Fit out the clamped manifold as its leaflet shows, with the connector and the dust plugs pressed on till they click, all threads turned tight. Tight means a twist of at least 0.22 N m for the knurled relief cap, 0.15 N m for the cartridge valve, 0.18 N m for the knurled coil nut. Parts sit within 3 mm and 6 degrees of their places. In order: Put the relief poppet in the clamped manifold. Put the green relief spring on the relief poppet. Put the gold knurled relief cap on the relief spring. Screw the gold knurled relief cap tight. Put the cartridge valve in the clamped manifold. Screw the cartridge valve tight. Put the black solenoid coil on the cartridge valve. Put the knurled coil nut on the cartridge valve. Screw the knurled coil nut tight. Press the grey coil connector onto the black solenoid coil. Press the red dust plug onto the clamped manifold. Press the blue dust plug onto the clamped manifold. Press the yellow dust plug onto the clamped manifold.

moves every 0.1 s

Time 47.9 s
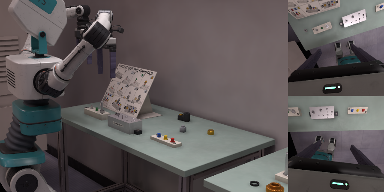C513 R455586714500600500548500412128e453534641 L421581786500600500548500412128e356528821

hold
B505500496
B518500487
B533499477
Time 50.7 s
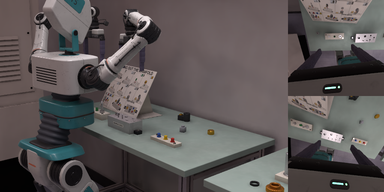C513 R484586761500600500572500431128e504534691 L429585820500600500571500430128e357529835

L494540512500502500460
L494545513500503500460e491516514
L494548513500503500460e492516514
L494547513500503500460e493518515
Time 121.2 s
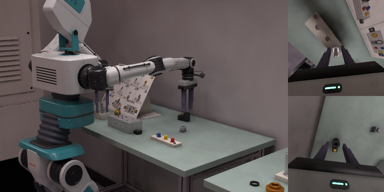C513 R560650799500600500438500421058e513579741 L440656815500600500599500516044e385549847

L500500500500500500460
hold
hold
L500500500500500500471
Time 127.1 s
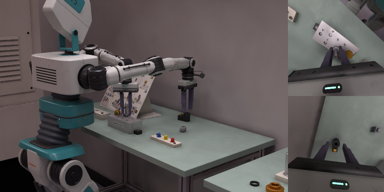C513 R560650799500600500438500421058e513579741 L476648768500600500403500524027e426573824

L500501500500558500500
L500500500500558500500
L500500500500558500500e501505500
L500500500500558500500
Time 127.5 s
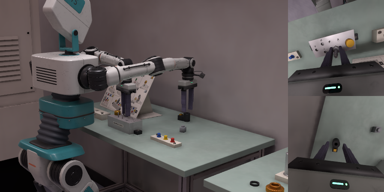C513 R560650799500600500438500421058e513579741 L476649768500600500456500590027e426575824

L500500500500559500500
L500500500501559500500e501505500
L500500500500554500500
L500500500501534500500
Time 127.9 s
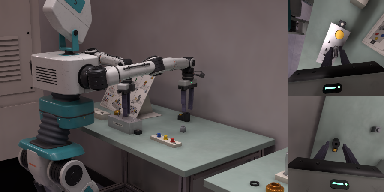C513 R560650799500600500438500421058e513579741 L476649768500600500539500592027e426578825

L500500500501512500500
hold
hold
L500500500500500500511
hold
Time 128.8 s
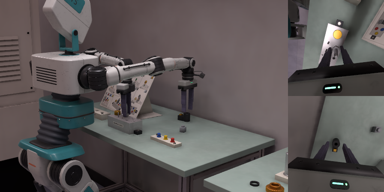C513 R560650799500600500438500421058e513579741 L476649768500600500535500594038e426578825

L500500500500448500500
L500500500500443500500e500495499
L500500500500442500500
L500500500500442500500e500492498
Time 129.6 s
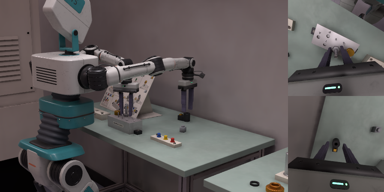C513 R560650799500600500438500421058e513579741 L476649769500600500402500520038e426573824

L500500500500442500500e499490498
L500500500500442500500
L500500500500442500500
L500500500500442500500e499491497
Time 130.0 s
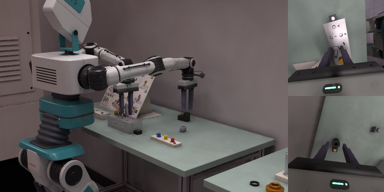C513 R560650799500600500438500421058e513579741 L476649768500600500422500437038e425570823

L500500501500443500500
L500500500500443500500e499489496
L500500500500442500500
L500500500500442500500e499488495
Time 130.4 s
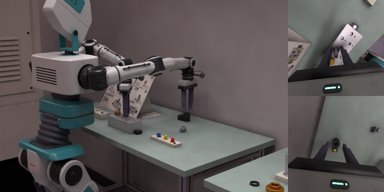C513 R560650799500600500438500421058e513579741 L476649769500600501498501400038e425565821

L500500500500442500500
L500499500499442500500
L500500500499442500500e498487494
L500500500500442500500
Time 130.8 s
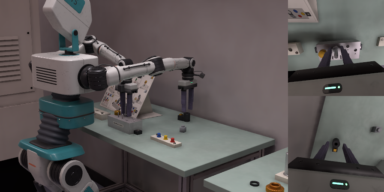C513 R560650799500600499438500421058e513579741 L476649769500600500575500434038e424560819

L500500500500442500500
L500500500500442500500e498486492
L500500500500456500463
L500500500500479500500
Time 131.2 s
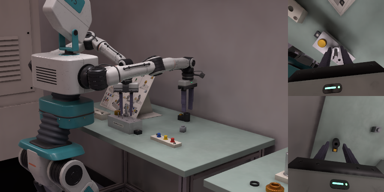C513 R560650799500600500438500421058e513579741 L476649769500600500600500500036e424554815

hold
hold
L500500501500500500500
hold
L500500501500513500500
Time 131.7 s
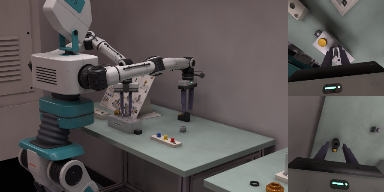C513 R560650799500600500438500421058e513579741 L476649769500600500600500499027e424554815

L500500500500537500500
L500500500500554500500e501512508
L500500500500559500500
L500500501500559500500e501513508
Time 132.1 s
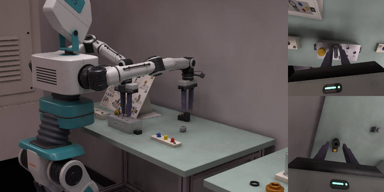C513 R560650799500600500438500421058e513579741 L476649769500600500570500429027e424559818

L500500501500559500500
L500500501500560500500e501512506
L500500501500560500500
L500500501500559500500e501511505
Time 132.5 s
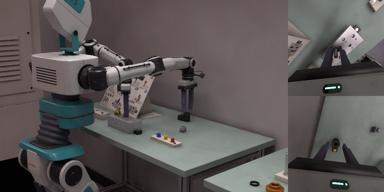C513 R560650799500600500438500421058e513579741 L476649768500600500488500401027e425565821

L500500501500559500500
L500500501500559500500e501508503
L500500501500559501500
L500500501500560501500
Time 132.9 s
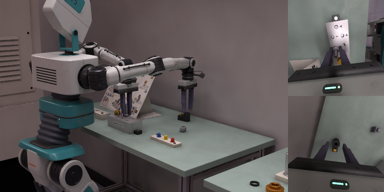C513 R560650799500600500438500421058e513579741 L476649768500600500415500447027e425569823

L500500501500560500500e500508503
L500500501500559500500
L500500501500559500500
L500500501500559500500e501506501
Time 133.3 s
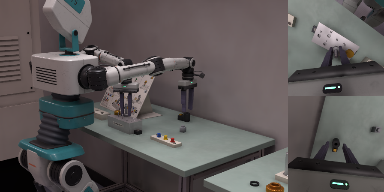C513 R560650799500600500438500421058e513579741 L476649768500600500406500533027e426573824

L501500501500559500500
L501500501500560500500
L501500501500560500500e501505500
L501500501500559500500
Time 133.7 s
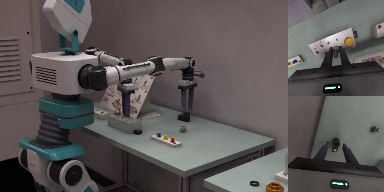C513 R560650799500600500438500421058e513579741 L476649768500600500467500594027e426576824

L501500501500559500500
L501500501500559500500e501505500
L501500501500559500500
L501500501500546500500
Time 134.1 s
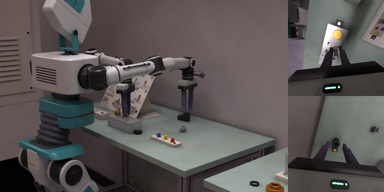C513 R560650799500600500438500421058e513579741 L476649768500600500551500586027e426578825

L501500501500523500500
hold
hold
L501500501500499500511
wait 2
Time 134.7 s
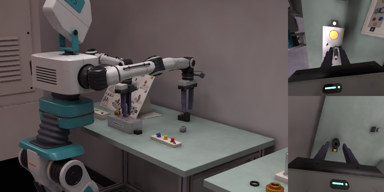C513 R560650799500600500438500421058e513579741 L476649769500600500560500580027e426579825

hold
hold
hold
L499500499500496500500
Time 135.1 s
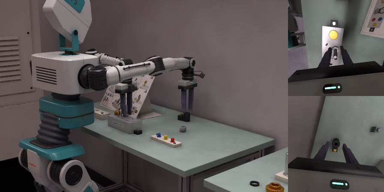C513 R560650799500600500438500421058e513579741 L476649769500600500559500581038e426579825

L500500499500476500500e500495499
L500500500500454500500
L500500500500444500500
L500500500500442500500e500492498
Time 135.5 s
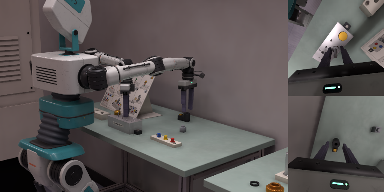C513 R560650799500600500438500421058e513579741 L476649769500600500496500600038e426578825

L500500500500442500500
L500499499500442500500
L500499500500442500500
L500500500500442500500e500492498
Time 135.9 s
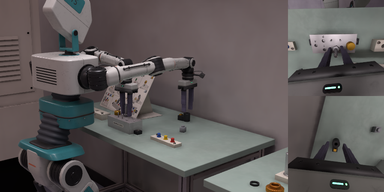C513 R560650799500600500438500421058e513579741 L476649769500600500421500561038e426575824

L500501500500442500500
L500500500500443500500
L500500500500443500500e500492497
L500500500500442500500
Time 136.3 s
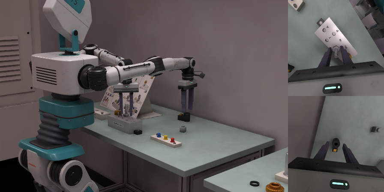C513 R560650799500600500438500421058e513579741 L476649769500600500402501479038e425572824

L500500500500442500500e500491497
L499500500500442501500
L499500500500442500500e500490496
L500500499500442500500
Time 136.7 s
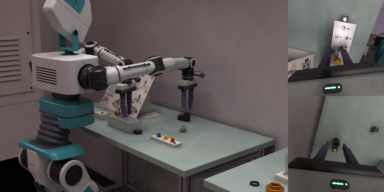C513 R560650799500600500438500421058e513579741 L476649769500600501453501412038e425568822

L500500500500442500500e499490496
L501499500500442500500
L500500500500442500500e498488496
L500500500499442500500
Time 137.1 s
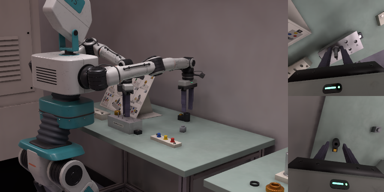C513 R560650799500600500438500421058e513579741 L476649769500600500538500408038e425563820

L500500500500443500500
L500500500500443500500e498486493
L500500500500442500500
L500499500500446500463
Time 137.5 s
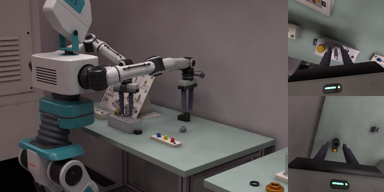C513 R560650799500600500438500421058e513579741 L476649769500600500595500469038e424558817

L500500500500466500500
hold
L500500500
L500500500500500499500
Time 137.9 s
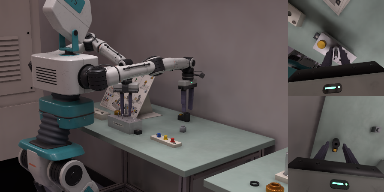C513 R560650799500600500438500421058e513579741 L476649769500600500599501488027e424556816

hold
L500500500500504500500
L500500500500524500500e500504503
L500500500500546500500
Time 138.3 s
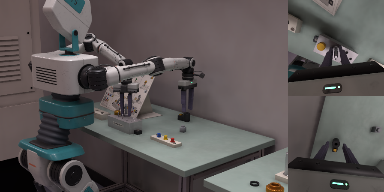C513 R560650799500600500438500421058e513579741 L476649769500600501593500464027e424557817

L500500500500556500500e501512508
L500500500500558500500
L500500500500558500500e501512507
L500500500500558500500
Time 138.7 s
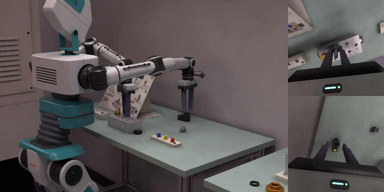C513 R560650799500600500438500421058e513579741 L476649769500600500533500406027e425563820

L499500500500558501500e501510504
L499500501500557501500
L499500501500557500500
L499500501500558501500e501509503
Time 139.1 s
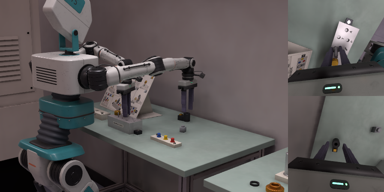C513 R560650799500600500438500421058e513579741 L476649768501600500449500414027e425568822

L499500501500558501500
L500500501500558500500
L500500502500558500500e500508503
L500500502500557500500
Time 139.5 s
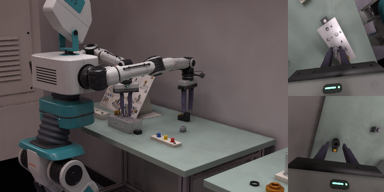C513 R560650799500600500438500421058e513579741 L476649768500600500401500484027e426571823

L500500502501557500500e500507502
L500500502501558500500
L501500502500558500500e500504501
L501500502500558500500
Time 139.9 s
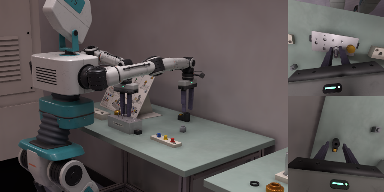C513 R560650799500600500438500421058e513579741 L476649768500600500424500565027e426574824

L501500502501558500500
L501500502500557500500e500504501
L501500502500557500500
L501500501500558499500
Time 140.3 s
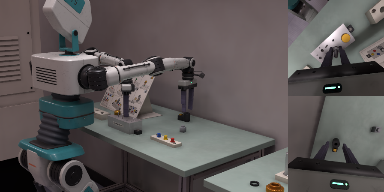C513 R560650799500600500438500421058e513579741 L476649768500600500500500600027e426577824

L502500501500558499500e501505500
L502500501500554500500
L502500501500533499500
L501500500500512499500
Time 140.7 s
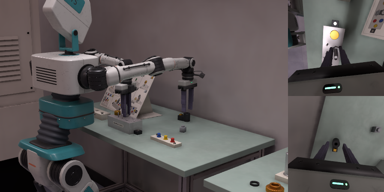C513 R560650799500600500438500421058e513579741 L476649769500600500559500581027e426579825

hold
hold
L501500500500499500511
hold
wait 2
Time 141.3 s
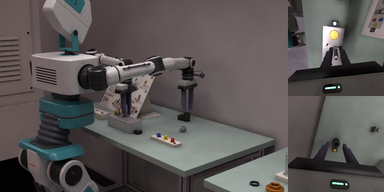C513 R560650799500600500438500421058e513579741 L476649769500600500559500581038e426579825

hold
L500500500
L500500500500496500500
L500500500500476500500e500494499
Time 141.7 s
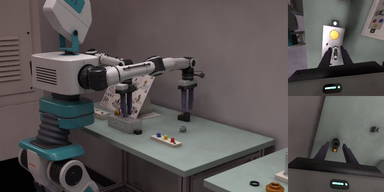C513 R560650799500600500438500421058e513579741 L476649769500600500553500585038e426579825

L500500500500454500500
L500500500500444500500
L500500500500443500500
L500500500500442500500e500494499
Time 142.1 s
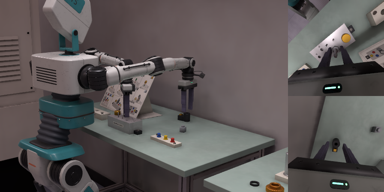C513 R560650799500600500438500421058e513579741 L476649769500600500474500597038e426577825

L500500500501442500500
L500500500501442500500
L500500500500442500500e499492499
L500500500500442500500
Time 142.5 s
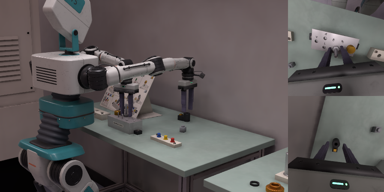C513 R560650799500600500438500421058e513579741 L476649769500600500409500542038e426574824

L500499500500442500500
L500500500500442500500e499493499
L500500500500442500500
L500500500500443500500e500491497
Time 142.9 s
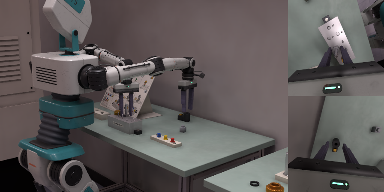C513 R560650799500600500438500421058e513579741 L476649769500600500410500457038e426571823

L500500500500443500500
L499500500500442500500
L500500499500442500500e499489496
L500500500500442500500
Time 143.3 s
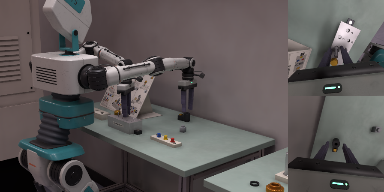C513 R560650799500600500438500421058e513579741 L476649769500600500475500403038e425567822

L500500500500442500500
L500500500500442500500e499490496
L500500500500442500500
L500499500500442500500e498486494
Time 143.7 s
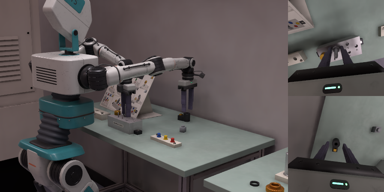C513 R560650799500600500438500421058e513579741 L476649769500600501558500419038e425563820

L500500500499443500500
L500500500499443500500
L500500500500446500463e498486492
L500500500500466500500
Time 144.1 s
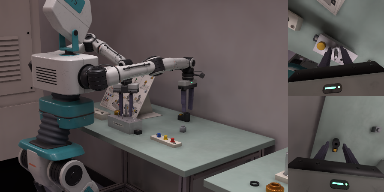C513 R560650799500600500438500421058e513579741 L476649769500600500599500485038e424557817

L500499500500488500500
hold
hold
hold
L500500500500504500500
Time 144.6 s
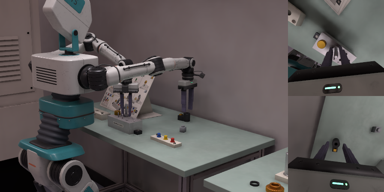C513 R560650799500600500438500421058e513579741 L476649769500600500599500489027e424556817

L500500500500524500500
L500500500500546500500
L500500500500556500500e501512507
L500500500500558500500
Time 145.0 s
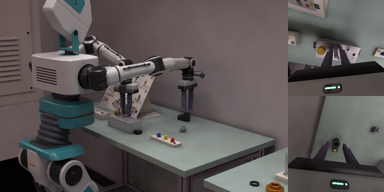C513 R560650799500600500438500421058e513579741 L476649769500600500578500437027e425560819

L500500500500558500500
L500500501500558500500e501510505
L500500501500558500500
L500500501500558500500
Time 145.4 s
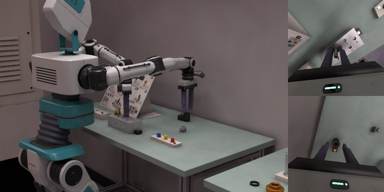C513 R560650799500600500438500421058e513579741 L476649768500600500502500400027e425566821

L500500501500558500500e500508504
L500500501500558500500
L500500501500558500500
L500500501500557500500e501508502
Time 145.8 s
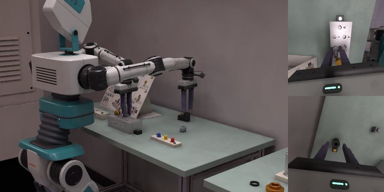C513 R560650799500600500438500421058e513579741 L476649768500600500424500435027e426570823

L500500501500558500500
L500500501500558500500
L500500502500558500500e501506501
L500500502500558500500
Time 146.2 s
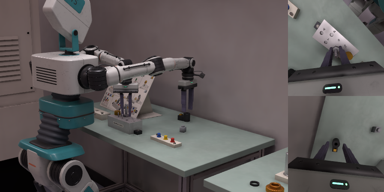C513 R560650799500600500438500421058e513579741 L476649768500600500401500516027e426573824

L501500502500558500500
L501500502500558500500e501505500
L501500501500557500500
L501500501501557500500
